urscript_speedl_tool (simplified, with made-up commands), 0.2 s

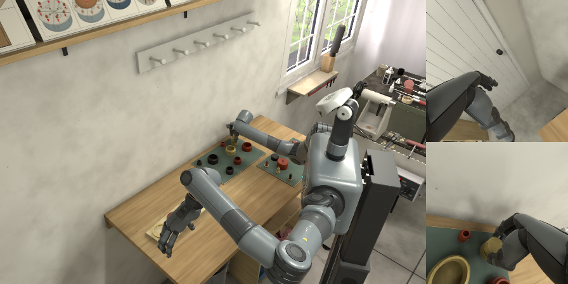R 146 1234 1698, 2 100 0, -24 1 97, 34, tips 18 21 123, 26 71 125, 6 71 125, -14 43 56. L -96 939 748, 0 100 1, 74 -1 67, 96, tips 17 13 122, 29 -106 123, 6 -107 125, -18 -107 121. Camera 2169, 1 60 80, 100 -2 0

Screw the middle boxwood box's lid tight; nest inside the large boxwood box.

right: speedl(in_tool([-0.005, -0.001, -0.002, -0.02, 0.01, -2.17]), a=5)
right: rq_move(205)
right: set_thumb([0.000, 0.000, 0.000])
right: set_index([0.000, 0.000, 0.000])
right: set_middle([0.000, 0.000, 0.000])
right: set_ring([0.000, 0.000, 0.000])
left: speedl(in_tool([-0.001, 0.000, 0.000, 0.00, 0.00, 0.00]), a=5)
left: rq_move(0)
left: set_thumb([0.000, 0.000, 0.000])
left: set_index([0.000, 0.000, 0.000])
left: set_middle([0.000, 0.000, 0.000])
left: set_ring([0.000, 0.000, 0.000])
